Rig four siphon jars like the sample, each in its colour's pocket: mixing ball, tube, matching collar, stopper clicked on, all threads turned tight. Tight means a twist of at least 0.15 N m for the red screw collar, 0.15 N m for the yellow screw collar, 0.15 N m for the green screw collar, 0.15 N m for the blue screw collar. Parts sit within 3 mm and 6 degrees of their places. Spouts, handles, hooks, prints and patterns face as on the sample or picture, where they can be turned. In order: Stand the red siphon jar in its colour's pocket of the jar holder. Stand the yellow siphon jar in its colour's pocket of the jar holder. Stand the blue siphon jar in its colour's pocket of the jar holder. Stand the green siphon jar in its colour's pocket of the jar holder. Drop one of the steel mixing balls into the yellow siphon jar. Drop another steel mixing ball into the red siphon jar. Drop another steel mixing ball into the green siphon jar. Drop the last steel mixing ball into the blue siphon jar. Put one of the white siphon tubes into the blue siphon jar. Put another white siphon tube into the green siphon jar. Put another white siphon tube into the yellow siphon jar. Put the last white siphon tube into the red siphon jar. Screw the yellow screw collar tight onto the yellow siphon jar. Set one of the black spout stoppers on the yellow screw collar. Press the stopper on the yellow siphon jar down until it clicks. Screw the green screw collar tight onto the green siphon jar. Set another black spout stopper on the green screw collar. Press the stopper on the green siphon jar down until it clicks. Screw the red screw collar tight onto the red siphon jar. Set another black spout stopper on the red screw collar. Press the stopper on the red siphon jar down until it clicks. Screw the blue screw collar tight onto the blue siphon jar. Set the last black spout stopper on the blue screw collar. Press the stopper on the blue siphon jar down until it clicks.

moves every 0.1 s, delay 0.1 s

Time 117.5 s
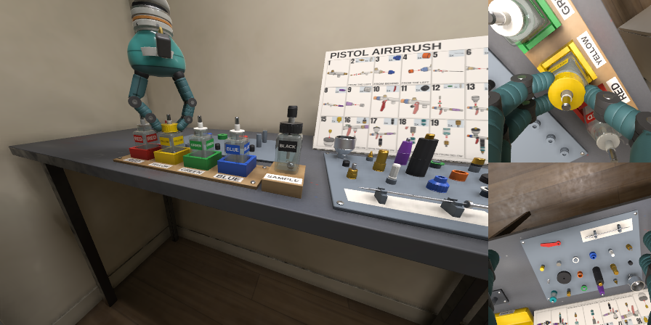C520 R564468265499600501418499557126t500425646i512574647m488574647e617425214 L466513336500600500411500454023t500519645i512479646m488480646e395448313 E534520

hold
L500500500500499500500t500485494i500513496m500513496
L500500500500498500500t500495498i500505499m500505499
Lt500501500i500499500m500499500
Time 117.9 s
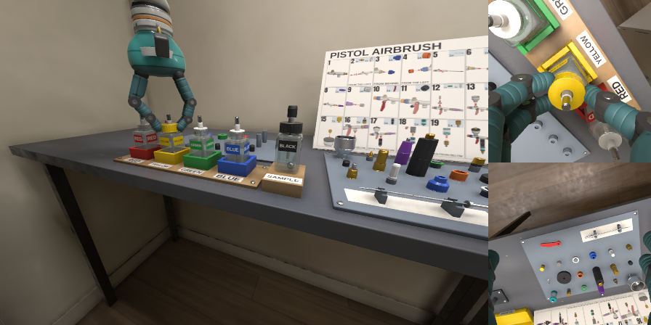C520 R564468265499600501418499557126t500425646i512574647m488574647e617425214 L466513336500600500411500454023t500520645i512479646m488480647e395448313 E534520

Lt500502500i500498500m500498500
Lt500502500i500497500m500497500
L500500500500498500500t500503500i500496500m500496500
L500500500500488500500t500505500i500495500m500495500
L500500500500476500500i500497500
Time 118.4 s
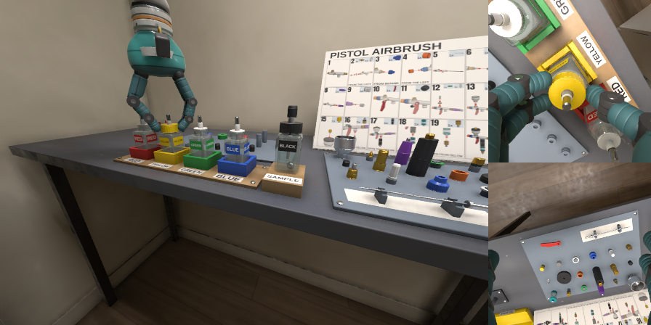C520 R564468265499600501418499557126t500425646i512574647m488574647e617425214 L466513336500600500412500453030t500523645i512476647m488477647e395448313 E534520

L501500499500464500500t500503500i500499500
L501500499500454501500
L501500499500450501500
L501500500500450500500
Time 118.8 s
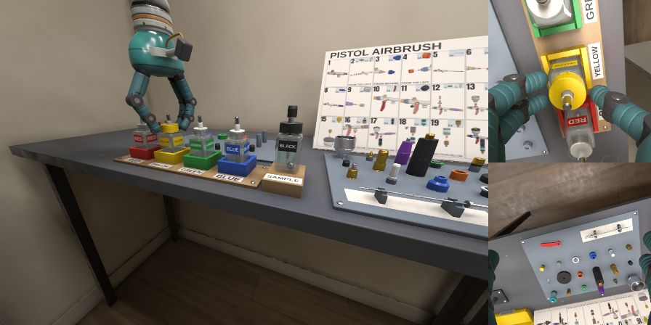C520 R564468265499600501418499557126t500425646i512574647m488574647e617425214 L466513336500600500447500415038t500528645i512473647m488473647e395447313 E534520

L501500500500449500500
L501500500501449500500
L501500500501449500500
L501500500500449500500
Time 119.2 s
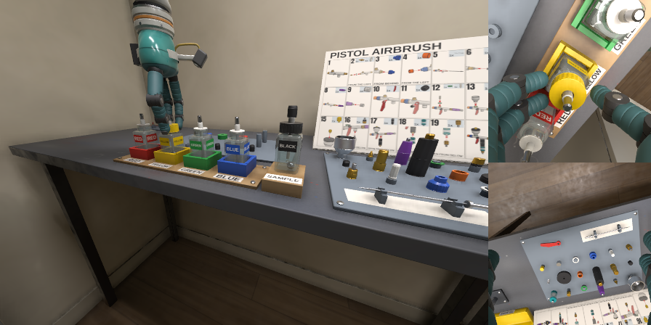C520 R564468265499600501418499557126t500425646i512574647m488574647e617425214 L467513336500600500521500402038t500528645i512473647m488473647e396447313 E534520

L500500500500449500500
L500500501500449501500e501503503
L501500501500450501500
L501499501500450500500
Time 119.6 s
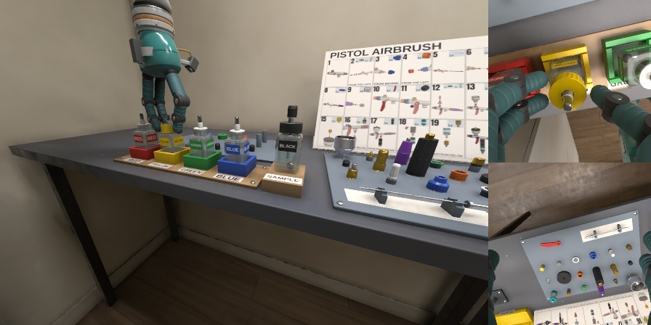C520 R564468265499600501418499557126t500425646i512574647m488574647e617425214 L467513336500600500584500446038t500528645i512473647m488473647e396447314 E534520

L500500500500449500500
L500500501501451500500
L500501501500461500500
L500500501500473500500
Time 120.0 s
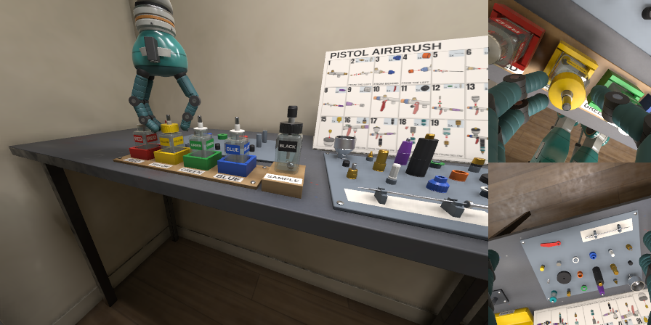C520 R564468265499600501418499557126t500425646i512574647m488574647e617425214 L467513337500600500597500525038t500528645i512473647m488473647e396447314 E534520

L500500500500486501500
L500500500
hold
hold
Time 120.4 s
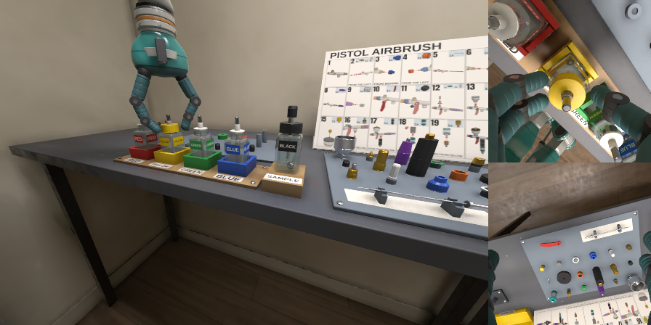C520 R564468265499600501418499557126t500425646i512574647m488574647e617425214 L467513337499600500590501543038t500528645i512473647m488473647e396447314 E534520

L500500500500499499500t500496500i500504500m500505500
L500500500500498500500i500505500m500506500
Lt500495500i500505500m500506500
Lt500495500i500505500m500506500
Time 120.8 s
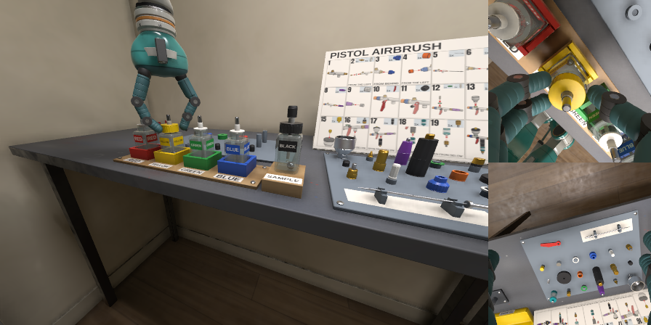C520 R564468265499600501418499557126t500425646i512574647m488574647e617425214 L467513337499600500590501544031t500524645i512476647m488477647e396447314 E534520

L500500500500501500500t500496500i500505500m500506500
L500500500500503499500t500501500i500505500m500501499
L500500500500511499500t500493497i500505498m500506497
L500500499500521500500t500484494i500511496m500512495
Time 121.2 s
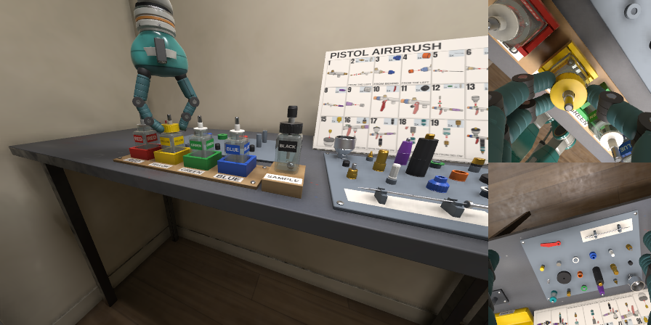C520 R564468265499600501418499557126t500425646i512574647m488574647e617425214 L467513337500600500592500540026t500523646i512480647m488480647e396447314 E534520

L501500499500534500500t500480492i500512495m500514495
L501500499500544500500t500485495i500510497m500511497
L500500499500548500500
L499500499500550500500
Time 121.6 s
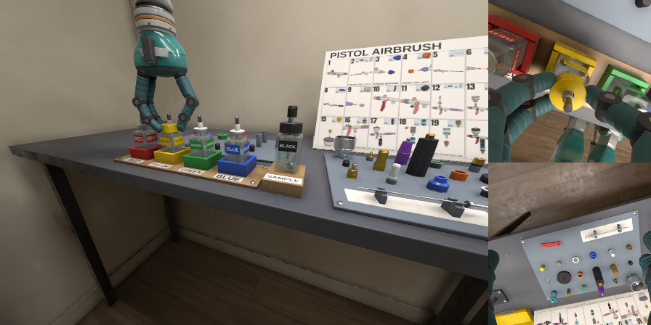C520 R564468265499600501418499557126t500425646i512574647m488574647e617425214 L467513336500600500599500486023t500521645i512480646m488480646e396447314 E534520

L499500499500550499500i500511496
L499500500499550499500
L499500500499550500500e499504501
L500500499500550500500
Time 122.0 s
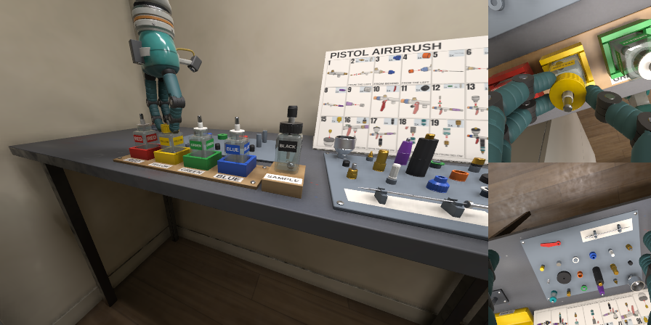C520 R564468265499600501418499557126t500425646i512574647m488574647e617425214 L467513336500600500562500422023t500521645i512480646m488480646e396447313 E534520

L500500500500550499500
L499500500500550500500
L499500500500550500500
L499500500499548500500t500485494m500512496
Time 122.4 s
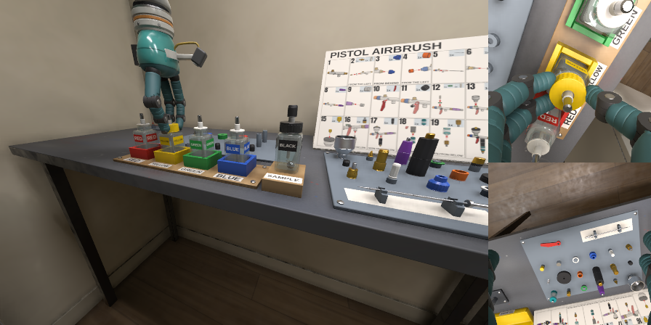C520 R564467265499600501418499557126t500425646i512574647m488574647e617424214 L467513336500600500491500400024t500521645i512480646m488481646e395447313 E534520

L499500500499539500500t500483493i500514495m500513495
L500500500500527499500t500481492i500517494m500513495
L501500499500515499500t500480492i500519493m500511496
L502500499500506500500m500510497
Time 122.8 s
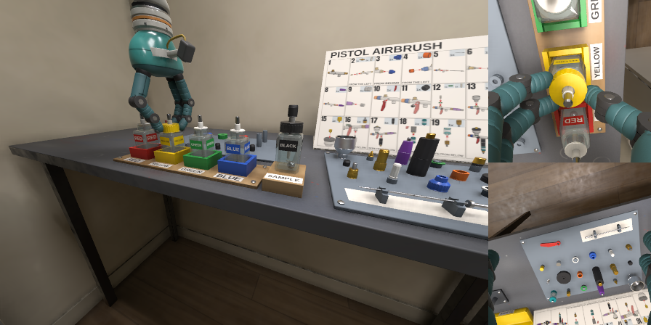C520 R564467265499600501418499557126t500425646i512574647m488574647e617424214 L466513336500600500444500417022t500520645i512478646m488484645e395447313 E534520

Li500520493m500509497
hold
hold
hold
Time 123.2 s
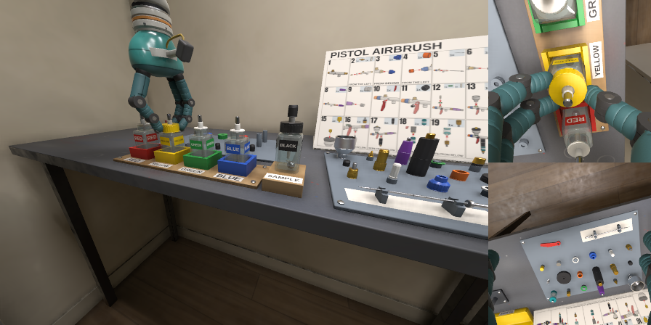C520 R564467265499600501418499557126t500425646i512574647m488574647e617424214 L466513336500600500443500418022t500520645i512478646m488485645e395447313 E534520

hold
Lt500486495i500514496m500506498
L502499499t500496499i500504499m500502500
Lt500501500i500499500m500499500
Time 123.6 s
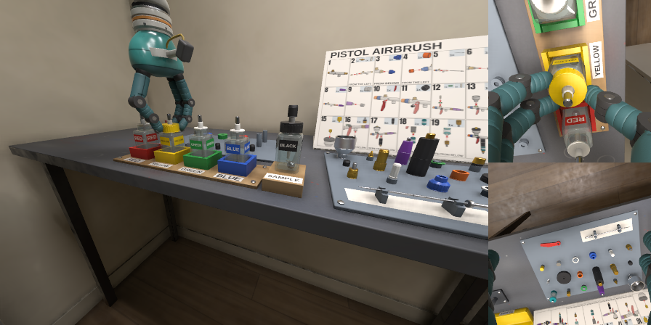C520 R564467265499600501418499557126t500425646i512574647m488574647e617424214 L466513336500600500443500418023t500521645i512477647m488485645e395447313 E534520

Lt500502500i500498500m500497500
Lt500504500i500498500m500495500
L500499500t500505500i500497500m500493501
L500490499i500497500m500490501
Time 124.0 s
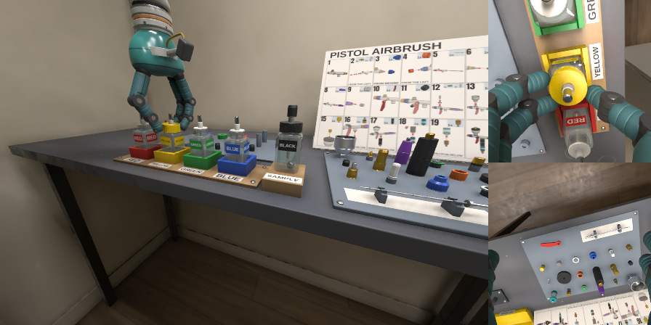C520 R564467265499600501418499557126t500425646i512574647m488574647e617424214 L466513336500600500442500419029t500524645i512474647m488482646e395447313 E534520

L502480501i500499500m500493501
L508473509t500502500
L516474518
L525495528m500499500
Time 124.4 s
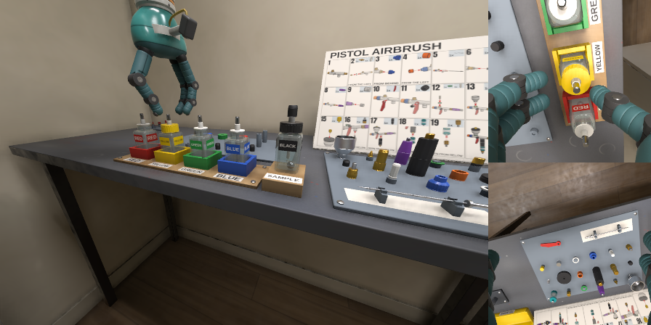C520 R564467265499600501418499557126t500425646i512574647m488574647e617424215 L469503339500600500442500419037t500527645i512473647m488474647e397446314 E534520

L531519535e533496529
L531533535e536497528
L528536531e533501524
L518533520
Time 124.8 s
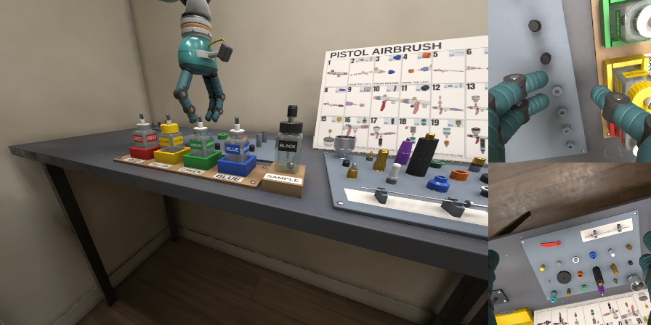C520 R564468265499600501418499557126t500425646i512574647m488574647e617424214 L482512353499600499442499419038t500528645i512473647m488473647e410445326 E534520

L508527510
L502515504
L501505501
hold
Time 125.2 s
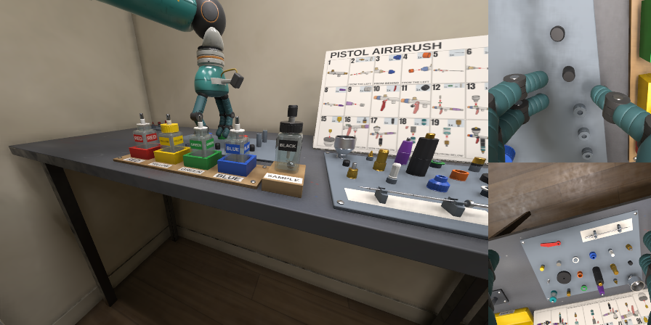C520 R564467265499600501418499557126t500425646i512574647m488574647e617424214 L486521357500600500442500419038t500528645i512473647m488473647e417447331 E534520

hold
L500508500t500497501i500505500m500504500
L501516500t500496501i500506500m500505500
L501515500t500496500i500506500m500505500
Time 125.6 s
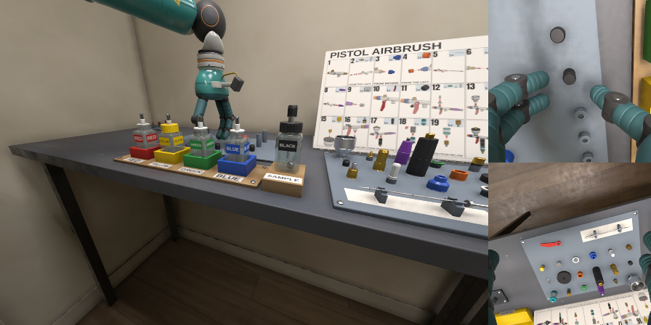C520 R564467265499600501418499557126t500425646i512574647m488574647e617424214 L486524357500600500442500419035t500527646i512475647m488475647e417447331 E534520

L500510500t500494500i500506500m500505500
Lt500494500i500506500m500505500
L500501500t500495500i500506500m500505500
Lt500494500i500506500m500505500
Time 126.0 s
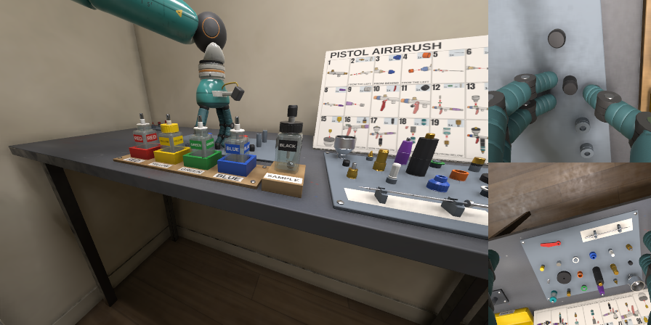C520 R564467265499600501418499557126t500425646i512574647m488574647e617425214 L486527357500600500442500419021t500520646i512482647m488481647e418448332 E534520

Lt500494500i500506500m500505500
Lt500495500i500506500m500505500
Lt500494500i500506500m500505500
Lt500499500i500501500m500505500
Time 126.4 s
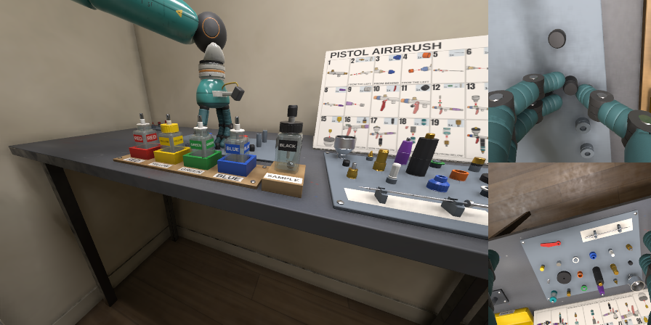C520 R564467265499600501418499557126t500425646i512574647m488574647e617424214 L486527357500600500442500419010t500514646i512488647m488487647e418448332 E534520

Li500501499m500505500
Lm500505500
Lm500505500
Lt500496498i500504498m500501499
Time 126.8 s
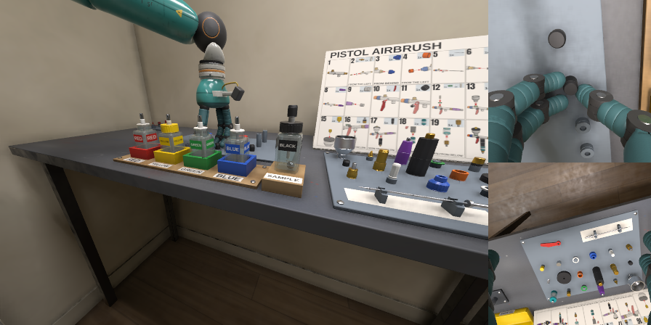C520 R564467265499600501418499557126t500425646i512574647m488574647e617425214 L486527357500600500442500419006t500514646i512488647m488493647e418448332 E534520

Lt500494497i500505498m500501498
Lt500494498
L500499500500499500500
L500491499500495500500t500496499i500505498
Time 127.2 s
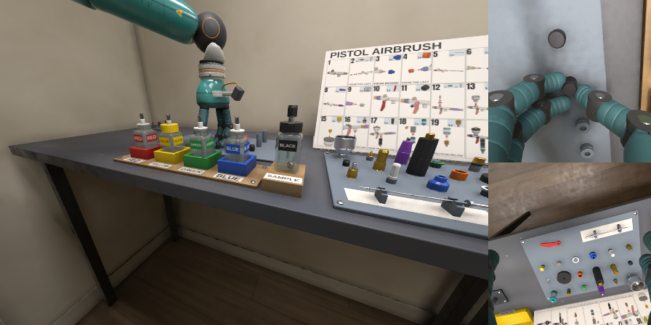C520 R564467265499600501418499557126t500425646i512574647m488574647e617424214 L486527357500600500442500418004t500512645i512488647m488494645e418448332 E534520

L498482497500489500500i500506498
L492474491500476500500
L486470485500463500500
L483471481500455500500
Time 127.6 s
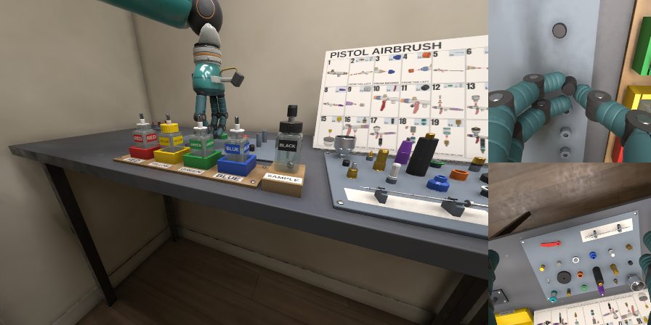C520 R564468265499600501418499557126t500425646i512574647m488574647e617424214 L483518354500600500467500406004t500512645i512488647m488494645e415447330 E534520

L481476479500453501500
L480478478500453501500
L480480478500453500500
L479479476499454500500
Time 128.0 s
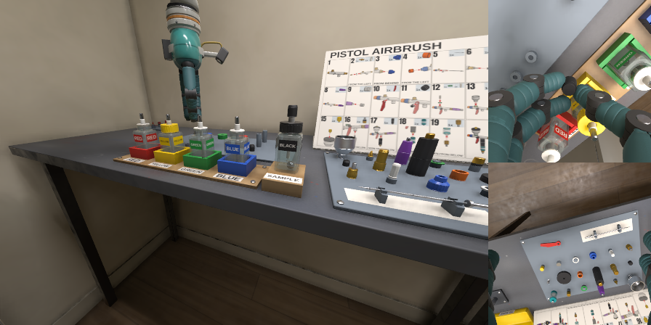C520 R564468265499600501418499557126t500425646i512574647m488574647e617425214 L475508345500600501536501407004t500512645i512488647m488494645e405446322 E534520

L478480476499457500500
L483490481500469501500
L489499487500483501500
L495502494499493500500
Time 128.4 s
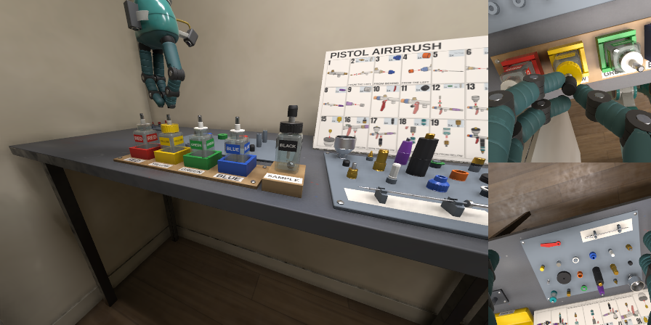C520 R564467265499600501418499557126t500425646i512574647m488574647e617425215 L467501336500600501579501439004t500512645i512488647m488494645e396446313 E534520

L498501498499498500500
hold
hold
L500502501
L500505501
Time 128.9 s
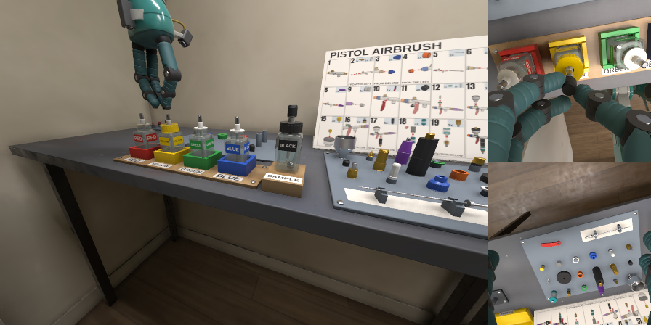C520 R564467265499600501418499557126t500425646i512574647m488574647e617425214 L466502335500600500582500442004t500512645i512488647m488494645e394447312 E534520

L500508501
L500509500
L500508499
L500507500
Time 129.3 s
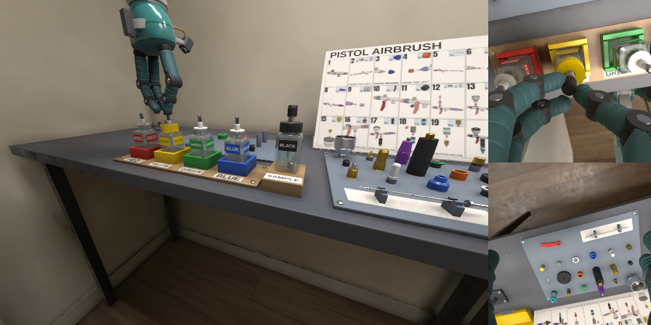C520 R564467265499600501418499557126t500425646i512574647m488574647e617424214 L466505335500600500581500442004t500512645i512488647m488494645e394447312 E534520

L500504500
hold
L500500500
hold
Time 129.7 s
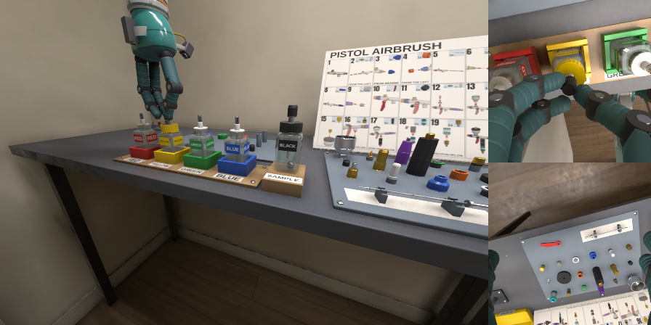C520 R564467265499600501418499557126t500425646i512574647m488574647e617424214 L466507335500600500581500442003t500512645i512488647m488494645e394447312 E534520

hold
Lt500498499i500505498
L500499500t500499500i500502500
Lt500501500i500499500m500499500
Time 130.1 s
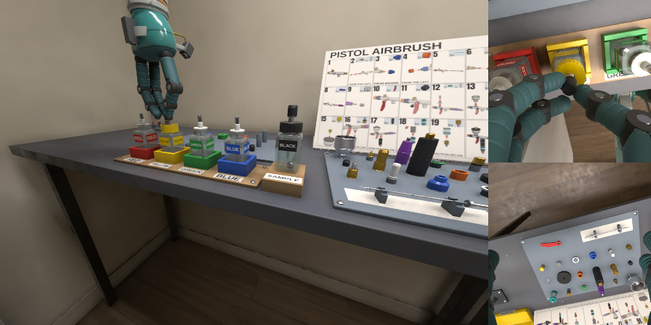C520 R564467265499600501418499557126t500425646i512574647m488574647e617424214 L466507335500600500581500442004t500512645i512488647m488494645e394447312 E534520

Lt500502500i500498500m500497500
Lt500503499i500497499m500496500
L500499500t500504500i500496500m500495501
L500496500m500493501
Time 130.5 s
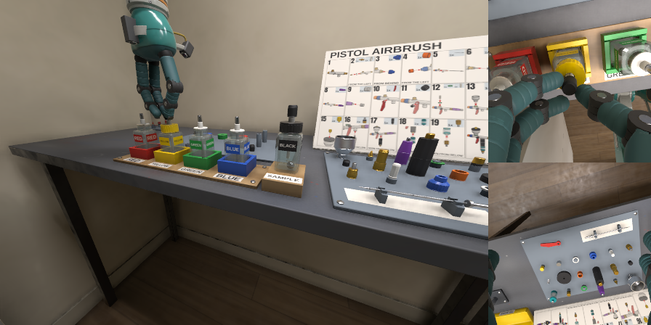C520 R564467265499600501418499557126t500425646i512574647m488574647e617424214 L466506335500600500581500442009t500515645i512486647m488491645e394447312 E534520

L500492500i500498500m500494501
L499489502m500495501
L497489504t500501500
L493494508
